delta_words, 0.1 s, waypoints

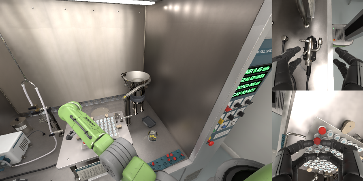R -267 587 419, 14 98 15, -76 0 65, 14, tips 18 -16 131, 18 15 130, -18 8 128, -18 -8 128. L -537 688 165, 47 87 17, 35 0 -94, 94, tips 19 55 146, 18 -55 147, -18 -55 146, -18 55 146. Base. Head -21 31. Camera 844, 0 52 86, 100 0 0

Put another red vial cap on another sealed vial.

R left 1 down 11 tipaway 0 close 14t500504498i500494498m500500500r500500500 L right 0 open 1t500500500i500500500m500499500r500500500 B500500500 E501500
